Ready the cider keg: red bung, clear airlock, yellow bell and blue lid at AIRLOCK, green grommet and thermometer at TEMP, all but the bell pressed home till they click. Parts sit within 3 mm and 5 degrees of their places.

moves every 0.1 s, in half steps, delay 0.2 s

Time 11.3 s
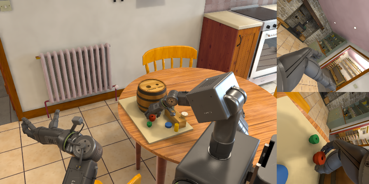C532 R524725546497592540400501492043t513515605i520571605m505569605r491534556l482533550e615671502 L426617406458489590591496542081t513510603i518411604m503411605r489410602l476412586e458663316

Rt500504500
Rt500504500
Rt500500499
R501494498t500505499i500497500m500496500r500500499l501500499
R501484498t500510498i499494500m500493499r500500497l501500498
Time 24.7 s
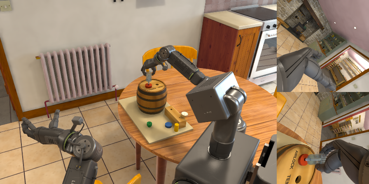C532 R518669577503592539400500510028t513519604i520559605m506559605r491535547l482535543e586652508 L426617406458489590591496542081t513510603i518411604m503411605r489410602l476412586e458664316

hold
R501502498
R501506498502500501500
R501510498
R501512498
R501512498
R501510498
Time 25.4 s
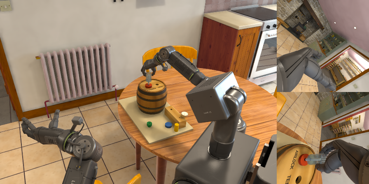C532 R518670578503592539400499510028t513519604i520559605m506559605r491535547l482535543e587653508 L426617406458489590591496542081t513510603i518411604m503411605r489410602l476412586e458664316

hold
R502504497
hold
hold
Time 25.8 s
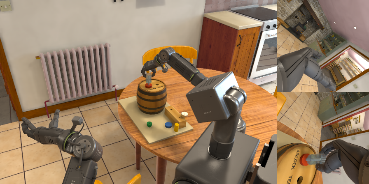C532 R518672578503592540400499510028t513519604i520559605m506559605r491535547l482535543e587654508 L426617406458489590591496542081t513510603i518411604m503411605r489410602l476412586e458664316

hold
R500506497t501513497i499493498r500501499
R501514498t501509498i499495499m500495498r500501500
R501520498t500503500i500498500m500498500r500501500
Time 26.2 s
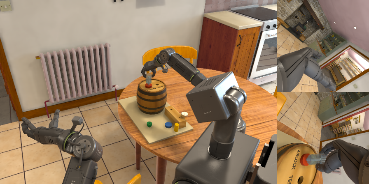C532 R518672578503592540400499510028t513519604i520559605m506559605r491535547l482535543e588654508 L426617406458489590591496542081t513510603i518411604m503411605r489410602l476412586e458664316

R502520497t500499500i500501500m500501500r500499500
R502514497i500501500m500502500
Rt500499500i500502500m500502500
R501498498497500500500t500498500i500503500m500503500
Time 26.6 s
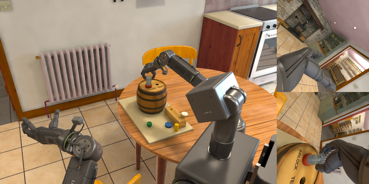C532 R518676578503592540400499510031t513517605i520560605m506560606r491536547l482535543e588656508 L426617406458489590591496542081t513510603i518411604m503411605r489410602l476412586e458664316

R501490498493500500500i500503500
R502484501484500501500i500503500m500503500r500500501l500500501
R502478501477500501500r500498502l500499503
R503478500477500501500r500499505
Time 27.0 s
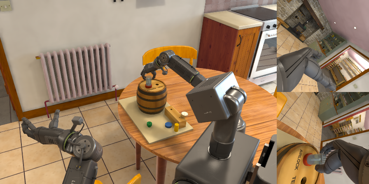C532 R518675578503593538400499510035t513515605i520563605m506563606r491535547l482535543e588656508 L426617406458489590591496542081t513510603i518411604m503411605r489410602l476412586e458664316

R502482497483500500500t500504500i499496500m500496500r500499508l501498506
Rt500506500i499495500m500494500r500500506
R502494497496500499500i500494500
Rt500505500i500495500m500495500
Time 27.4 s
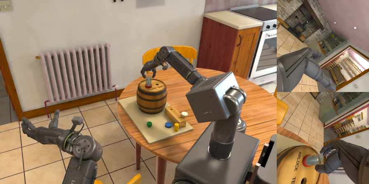C532 R518673578503596527400500510034t513516605i520562605m506563606r492533553l482533548e581652508 L426617406458489590591496542081t513510603i518411604m503411605r489410602l476412586e458664316

R501500498t501511498i500494499m500495498r500500499
Rt502524493i498489497m499490496r500500498l500500498
R502504497t503524492m499490496l501500498
R502510497t502516494i499492497m499493497r500500497
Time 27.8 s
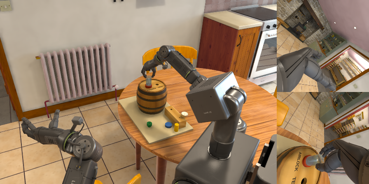C532 R518672578503597525400500510026t512520605i520559606m506558605r492534555l482533550e579651508 L426617406458489590591496542081t513510603i518411604m503411605r489410602l476412586e458664316

R503514500t503516495l501500498
R503520500t504513496i499493498m500494498r500500498
R502526501t504512497i499494499r500500498l500500498
R503530502i499495499r500500498l500500498
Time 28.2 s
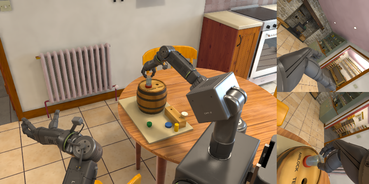C532 R518673577503597526400500510021t509524603i520557605m504557604r492533552l483533547e580651508 L426617406458489590591496542081t513510603i518411604m503411605r489410602l476412586e458664316

R502536504t505511497m501495499r500500498
R504540505r500500498l500501498
R504544505m501494499r500501498
Rt507515496i499492498m501491498
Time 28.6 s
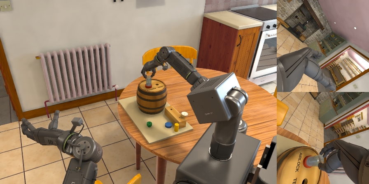C532 R518673577502596527400499510021t507524603i519557605m504558604r492533550l482533545e580652508 L426616405458489590591496542081t513510603i518411604m503411605r489410602l476412586e458664316

Rt508520494i499489497m501489497l500501499
Rt509523492i499488496m501487496r500501499
Ri499487496
Rl500501499
Rt509522493i499489497m501487497r500501499
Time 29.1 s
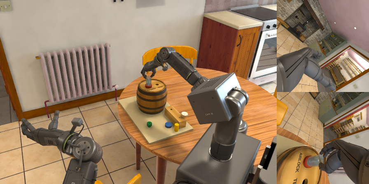C532 R518673576502596527401499511021t506525602i520557605m504559603r492535548l482534543e581652508 L426617405458489590591496542081t513510603i518411604m503411605r489410602l476412586e457664317

R503530507t508519494i499491497m501489497r500501500l500501500
R503510507t507507499i499498499m501496500r500500502l501499503
R503496507t507495502i500504501m501502502r500499505l501498505
R504484505t506485502i500512501m501510502r500499507l501498506
R509470494t506488502i500506501m501506502r500499506
